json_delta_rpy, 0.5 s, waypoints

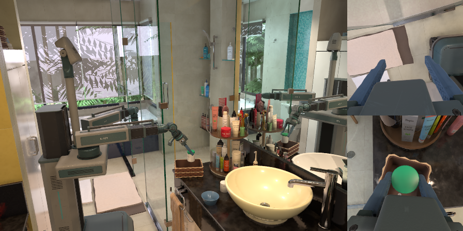R 724 -103 163, 56 0 -83, 0 -100 0, 52. L 370 500 121, 0 0 -100, 0 -100 0, 80. Camera 278 -1733 880, 19 95 -26, 98 -21 -3

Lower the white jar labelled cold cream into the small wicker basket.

{"right": {"position": {"x": -0.4, "y": 0.0, "z": -50.4}, "rotation": {"roll": 0.0, "pitch": -0.1, "yaw": 0.0}, "grip": 0.55}, "left": {"position": {"x": -0.2, "y": -0.5, "z": -50.8}, "rotation": {"roll": 0.0, "pitch": -0.1, "yaw": 0.0}}}
